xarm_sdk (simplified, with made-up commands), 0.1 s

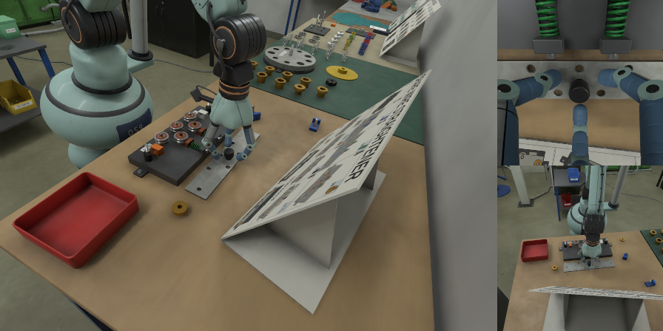R 437 -81 29, 0 0 -100, 49 87 -1, 45, tips 0 -31 147, 27 15 147, -26 15 147. Base. Camera 650 -495 423, -26 68 -68, 88 45 12
arm.set_servo_cartesian([437.3, -81.2, 28.9, -179.7, -0.1, 150.6])
arm.set_gripper_position(271)
arm.move_thumb(0.0, -30.8, 146.7)
arm.move_index(26.7, 15.3, 146.7)
arm.move_middle(-26.4, 15.3, 146.5)
base.move(0.0, 0.0, 0.0)

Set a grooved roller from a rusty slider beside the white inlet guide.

arm.set_servo_cartesian([438.1, -80.6, 29.9, -179.7, -0.1, 150.6])
arm.set_gripper_position(268)
arm.move_thumb(0.0, -30.7, 146.9)
arm.move_index(27.3, 15.8, 145.9)
arm.move_middle(-26.0, 14.9, 146.4)
base.move(-0.1, 0.0, 0.0)
